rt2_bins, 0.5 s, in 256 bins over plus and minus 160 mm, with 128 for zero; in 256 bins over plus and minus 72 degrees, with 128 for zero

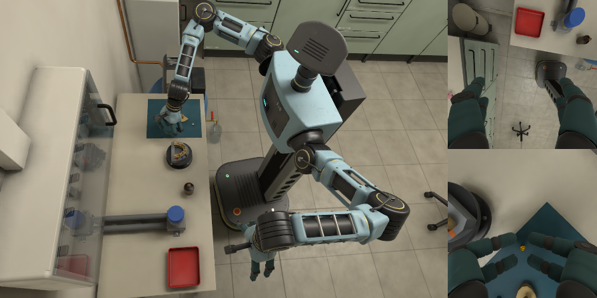R 494 -126 31, 28 20 -94, 58 -81 0, 13, tips 19 -15 109, 19 15 109, -19 14 109, -19 -15 109. L 342 456 339, 0 0 -100, 0 -100 0, 112, tips 19 66 131, 19 -66 131, -19 -66 131, -19 66 131. Base. Camera 536 536 1133, -21 -42 -88, -96 24 12

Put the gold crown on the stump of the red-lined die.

0 129 128 124 128 128 127 224 128 128 128 128 128 128 128 128 128 128 128 128 128 128 128 128 128 128 0 128 128 128 128 128 128 128 128 128 128 128 128 128 128 128
